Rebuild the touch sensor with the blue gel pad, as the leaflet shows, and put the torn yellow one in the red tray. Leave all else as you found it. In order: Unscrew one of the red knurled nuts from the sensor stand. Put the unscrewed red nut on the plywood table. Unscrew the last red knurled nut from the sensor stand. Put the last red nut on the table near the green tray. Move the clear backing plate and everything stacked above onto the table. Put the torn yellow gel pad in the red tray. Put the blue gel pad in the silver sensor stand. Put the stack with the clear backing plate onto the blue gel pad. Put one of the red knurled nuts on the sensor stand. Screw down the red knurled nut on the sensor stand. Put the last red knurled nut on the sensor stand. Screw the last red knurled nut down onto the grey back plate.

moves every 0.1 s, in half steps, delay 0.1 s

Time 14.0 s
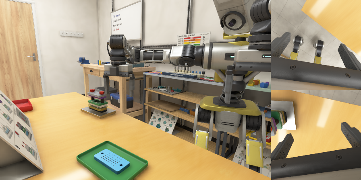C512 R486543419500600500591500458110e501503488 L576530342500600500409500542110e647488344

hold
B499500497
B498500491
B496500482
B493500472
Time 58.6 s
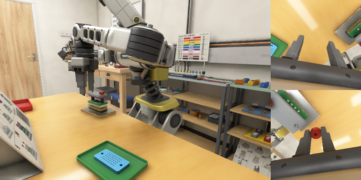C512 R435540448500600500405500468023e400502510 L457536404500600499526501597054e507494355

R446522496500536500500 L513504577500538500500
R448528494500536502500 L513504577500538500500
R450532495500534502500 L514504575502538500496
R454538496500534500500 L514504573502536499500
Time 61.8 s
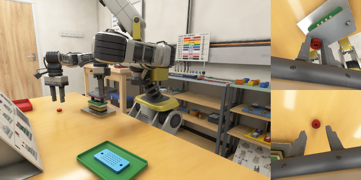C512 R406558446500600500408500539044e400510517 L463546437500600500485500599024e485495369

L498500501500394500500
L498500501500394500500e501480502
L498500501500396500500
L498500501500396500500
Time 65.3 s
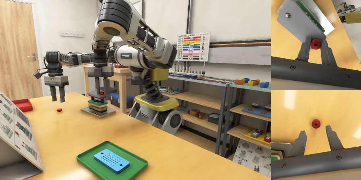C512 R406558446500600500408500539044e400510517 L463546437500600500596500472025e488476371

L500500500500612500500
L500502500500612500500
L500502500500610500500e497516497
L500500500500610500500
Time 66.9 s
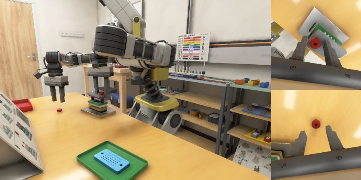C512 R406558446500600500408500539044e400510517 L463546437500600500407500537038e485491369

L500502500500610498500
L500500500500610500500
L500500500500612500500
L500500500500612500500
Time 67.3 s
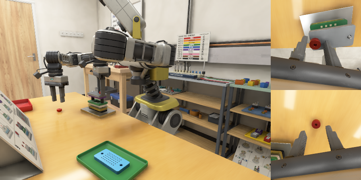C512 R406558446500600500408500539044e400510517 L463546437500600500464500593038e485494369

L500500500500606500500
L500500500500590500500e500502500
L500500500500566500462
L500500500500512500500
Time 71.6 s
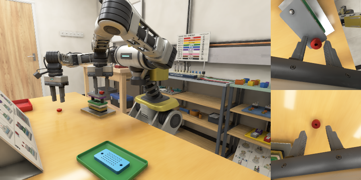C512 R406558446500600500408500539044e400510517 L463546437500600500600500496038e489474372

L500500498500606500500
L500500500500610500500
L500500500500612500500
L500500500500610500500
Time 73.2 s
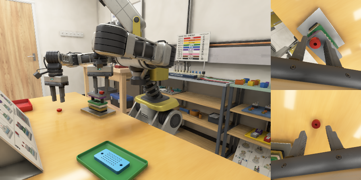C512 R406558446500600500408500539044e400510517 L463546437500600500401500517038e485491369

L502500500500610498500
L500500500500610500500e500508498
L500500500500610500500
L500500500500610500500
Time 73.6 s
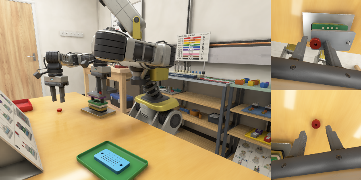C512 R406559446500600500408500539044e400510517 L463546437500600500446500584038e485494368

L500500502500612500500
L500500500500608500500
L500500500500592500500
L500500500500564500462
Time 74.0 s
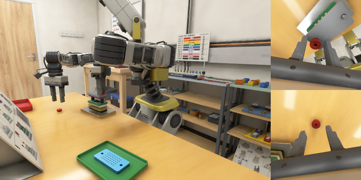C512 R406558446500600500408500539044e400510517 L463546437500600500526500597038e484497369

L500500500500512500500
L500500500500460500500e502488499
L500500500500420500500
L500500500500400500500
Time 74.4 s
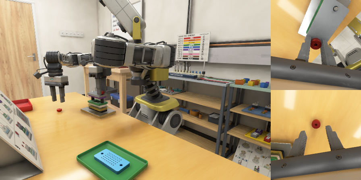C512 R406558446500600500408500539044e400510517 L463546437500600501538500593023e484497368

L500500500498392500500
L500500502498392500500
L500500502500392500500
L500500502500392500500
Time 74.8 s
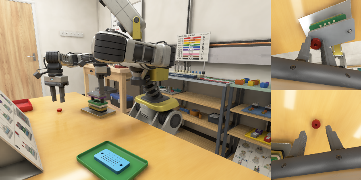C512 R406558446500600500408500539044e400510517 L463546437500600500462500592023e485495369

L500500502500392500500e501480502
L499500504502392500500
L499500504502390500500
L497500503500390500500
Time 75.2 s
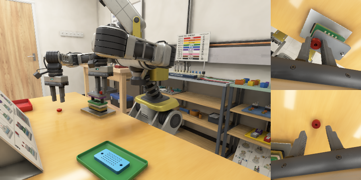C512 R406558446500600500408500539044e400510517 L463546437500600500406500535023e485491369

L497500503500392500500
L497500503501392502500
L497500503501392502500e503480503
L497500503500392502500
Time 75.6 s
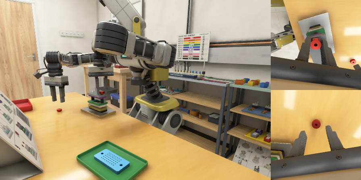C512 R406558446500600500408500539044e400510517 L463546437501600500410500456023e486489369

L495500503500390502500
L495502503500390502500
L495502503500392502500
L496502501500392502500e505474505
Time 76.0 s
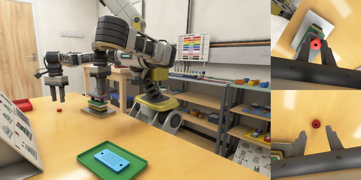C512 R406558446500600500408500539044e400510517 L464546437501600500471500404023e486485369

L496502501500392502500
L496502501500392502500
L496502501500390500500
L496502501500390500500
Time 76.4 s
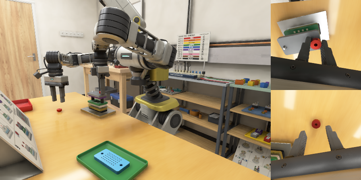C512 R406558446500600500408500539044e400510517 L464546437501600500550500413023e487480370

L496502499500392502500
L496502499500396502500
L496502499500410500500
L496502499500430500500
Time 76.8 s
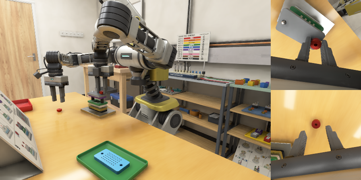C512 R406558446500600500408500539044e400510517 L463545437500600500597500476023e488476371

L496502499500460500500
hold
hold
L500500500500500500500
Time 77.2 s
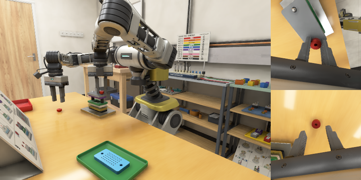C512 R406558446500600500408500539044e400510517 L463545438500600501600500510023e489474372

hold
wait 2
L498500500500518500515
L498500500500538500500
L498500500500568500500
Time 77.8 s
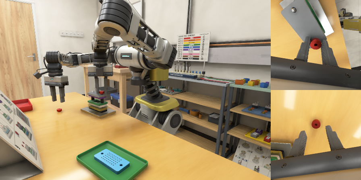C512 R406558446500600500408500539044e400510517 L463545437500600501600500501038e488475371

L498500500500596500500
L500500500500608500500
L500500500500610500500
L500500500500612502500
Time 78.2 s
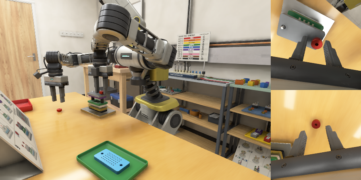C512 R406558446500600500408500539044e400510517 L463545437500600500583500444038e488479370

L500500500500610500500
L500500500500610500500e497514497
L500500500500610500500
L500500500500610500500
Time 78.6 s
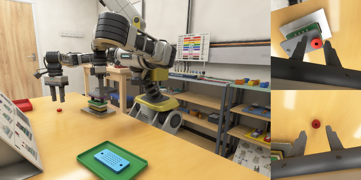C512 R406558446500600500408500539044e400510517 L463545437500600500514500401038e487483370

L500502500500610500500
L500500500500612500500
L500500500500612500500
L500500500500610500500e499512498
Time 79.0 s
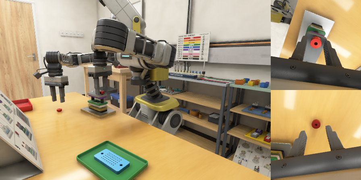C512 R406558446500600500408500539044e400510517 L463545437500600500428500431038e485489369

L500500500500610500500
L500500500500610500500
L500502500500610500500
L500500500500610500500
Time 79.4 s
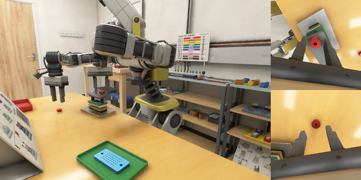C512 R406558446500600500408500539044e400510517 L463545437500600500400500496038e485491369

L502500500500610500500
L500500500500610500500e500506498
L500500500500612500500
L500500500500610500500
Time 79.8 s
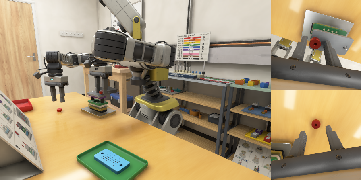C512 R406558446500600500408500539044e400510517 L463545437500600500430500571038e485494369

L500500500500610500500
L500500500500610500500
L500500500500608500500
L500500500500592500500
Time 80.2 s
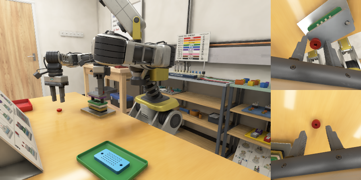C512 R406558446500600500408500539044e400510517 L463545437500600500505500600038e484497368

L500500500498566500462
L500502500498512500500
L500500500500458500500
L500500500500420500500e502486499
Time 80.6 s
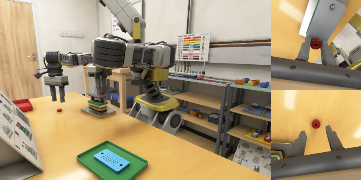C512 R406558446500600500408500539044e400510517 L463545437500600500548500588024e484499369

L500500500500400500500
L500502500500392500500
L500502502500392500500
L500502502500392500500
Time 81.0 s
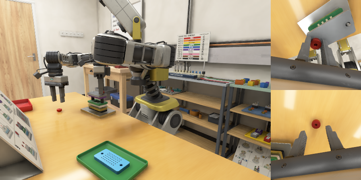C512 R406558446500600500408500539044e400510517 L463545437500600500481500598024e484496369

L500502502500392500500e502482500
L500502502500392500500
L499502504500392500500
L499502504500390500500
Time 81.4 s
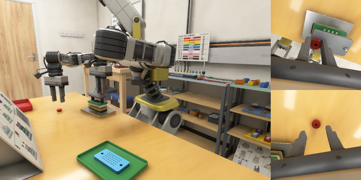C512 R406558446500600500408500539044e400510517 L463545437500600500416500554024e485493368

L499502504500390500500
L497502503500392500500
L497502503500392502500e501480502
L497502503500392502500
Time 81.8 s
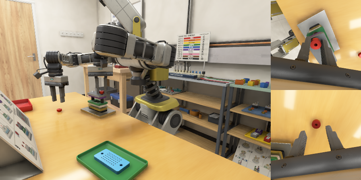C512 R406558446500600500408500539044e400510517 L463545437501600500403500475024e485490369

L495502503500392502500
L495502503501392502500
L495502503500392502500
L495502503500390502500e503478505
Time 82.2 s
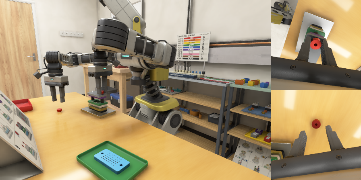C512 R406558446500600500408500539044e400510517 L464545437501600500452500412024e486487369

L495502503500390502500
L494502501500392502500
L494502501500392502500
L494502501500392502500
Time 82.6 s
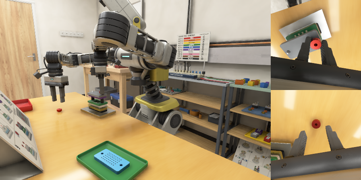C512 R406558446500600500408500539044e400510517 L464545437501600500531500405024e487483370

L494502501500392502500
L496502499498390501500e504472507
L496502499498394501500
L496502499498410500500
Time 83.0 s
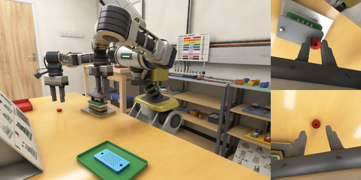C512 R406558446500600500408500539044e400510517 L463545438501600501591500458024e488478371

L496502499500430500500
L496502499500460500500
hold
hold
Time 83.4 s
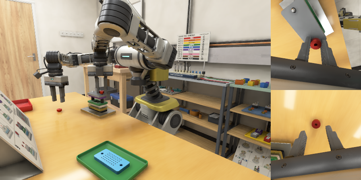C512 R406558446500600500408500539044e400510517 L463545438500600500600500509024e489475372

L500500500500500500500
hold
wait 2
L498500500500518500514
L498500500500540500500
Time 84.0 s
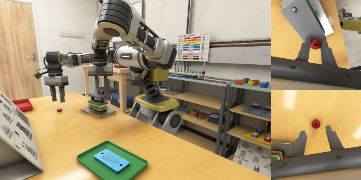C512 R406558446500600500408500539044e400510517 L463545438500600500599500510024e489475372

L498500500500570500500
L499500498500596500500
L500502498500608500500
L500502500500610500500
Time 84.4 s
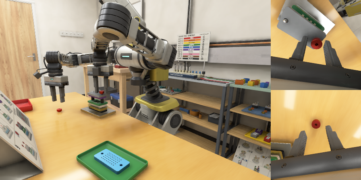C512 R406558446500600500408500539044e400510517 L463545437501600500592500461038e488478371

L500500502500610500500
L500500500500610500500
L500500500500610500500e496514499
L500500500500610500500
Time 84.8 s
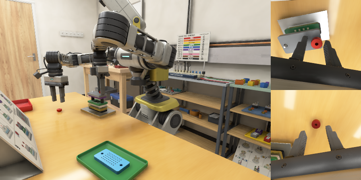C512 R406558446500600500408500539044e400510517 L463545437501600500534500406038e486483370

L500500500500610500500
L500500500502610500500
L500500500502610500500
L500500500500610500500
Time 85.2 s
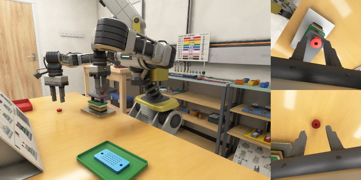C512 R406558446500600500408500539044e400510517 L463545437500600500453500412038e486487369

L500500500500612500500e498510500
L500500500500612500500
L500500500500610500500
L500502500500610500500
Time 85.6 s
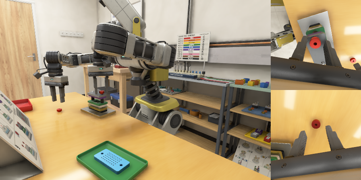C512 R406558446500600500408500539044e400510517 L463545437500600500403500476038e485490369

L500502500500610500500
L500500500500610500500
L500500500500610500500e498508501
L502500500500610500500
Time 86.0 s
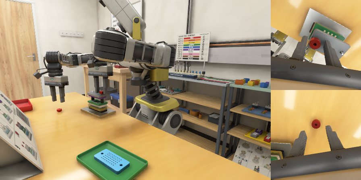C512 R406558446500600500408500539044e400510517 L463545437500600500417500555038e485495369

L502500500500610500500
L500500500500608500500
L498500500500592500500
L500500500500566500462
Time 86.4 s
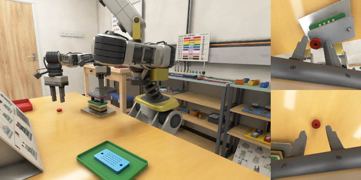C512 R406558446500600500408500539044e400510517 L463545437500600500484500599038e484497369

L500500500500512500500
L500500500500458500500
L500500502500420500500
L500500502500400500500e502482499
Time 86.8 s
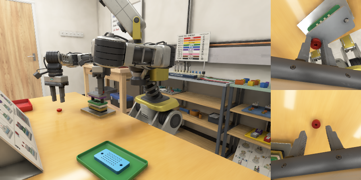C512 R406558446500600500408500539044e400510517 L463545437500600500497500600023e484498369

L500500502500392500500
L500500502500392500500
L500500502500392500500
L499500504500390500500
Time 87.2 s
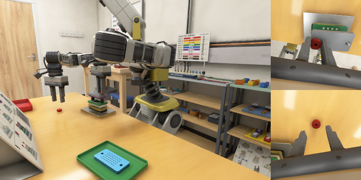C512 R406558446500600500408500539044e400510517 L463545437500600500421500562023e485494369

L499500504502390500500
L497500503502392500500e504482499
L497500503502392500500
L497500503500390502500
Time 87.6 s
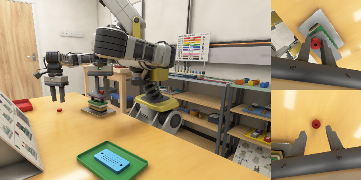C512 R406558446500600500408500539044e400510517 L463545437500600500400500495023e485492369

L497500503500390502500
L498500501500392502500
L498500501500392502500
L498502501500390502500e504478501
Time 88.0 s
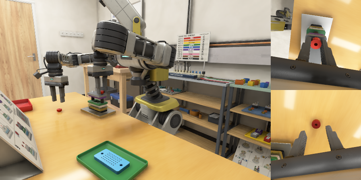C512 R406558446500600500408500539044e400510517 L463545437501600500435500424022e486488369

L498502501500390502500
L498502501500392500500
L498502501500392500500
L498502501500390502500
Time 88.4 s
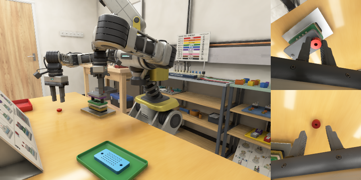C512 R406558446500600500408500539044e400510517 L463545437501600500511500401022e486484369

L498502501500390500500e505476505
L498502501500392500500
L498502501500392500500
L498502501500394500500
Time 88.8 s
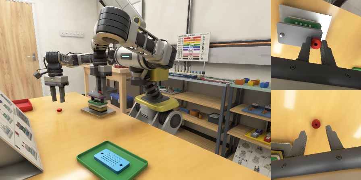C512 R406559446500600500408500539044e400510517 L463545437501600500580500440022e488480370

L498502500500410500500
L498500500500430502500
L498498501500460502500
L498496501
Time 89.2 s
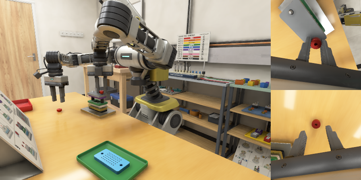C512 R406558446500600500408500539044e400510517 L463545437500600500600500504022e488476371

hold
L498496500
hold
hold
